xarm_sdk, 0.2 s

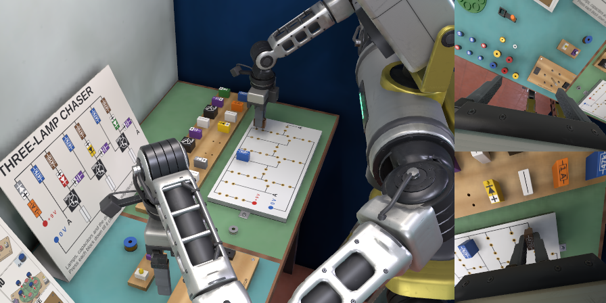R 299 -467 810, 0 0 -100, -25 -97 0, 15. L 408 206 1006, 0 0 -100, 0 -100 0, 110. Base. Camera 256 757 1704, 8 -77 -64, -99 -12 1
right.set_servo_cartesian([298.6, -467.4, 810.2, 180.0, 0.0, -14.5])
right.set_gripper_position(115)
left.set_servo_cartesian([407.9, 205.8, 1006.4, 180.0, 0.0, 0.0])
left.set_gripper_position(850)
base.move(0.0, 0.0, 0.0)

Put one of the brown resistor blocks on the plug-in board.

right.set_servo_cartesian([298.1, -467.4, 798.9, 180.0, 0.0, -14.5])
right.set_gripper_position(0)
